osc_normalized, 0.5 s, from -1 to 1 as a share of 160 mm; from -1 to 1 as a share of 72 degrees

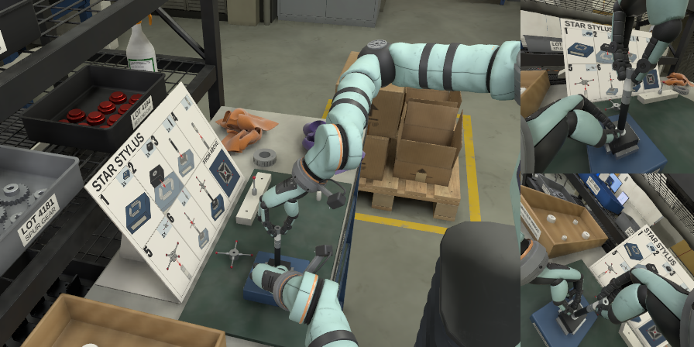R 454 -13 1019, -1 0 -100, 98 20 -1, 3, tips 13 31 104, 20 47 105, 5 47 105. L 455 6 927, 1 -75 -67, -100 -1 0, 0, tips 15 -32 105, 14 -46 105, 5 -37 61. Base. Camera 284 649 1649, 24 -77 -59, -96 -28 -2

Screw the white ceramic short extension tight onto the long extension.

[-0.002, 0.002, 0.004, 0.003, 0.002, 0.128, 0.75, -0.005, -0.066, 0.015, 0.008, 0.053, 0.012, 0.001, 0.051, 0.012, 0.000, 0.003, 0.000, 0.000, 0.000, 0.000, 1.00, 0.000, 0.000, 0.000, 0.000, 0.000, 0.000, 0.000, 0.000, 0.000, 0.000, 0.000, 0.000]
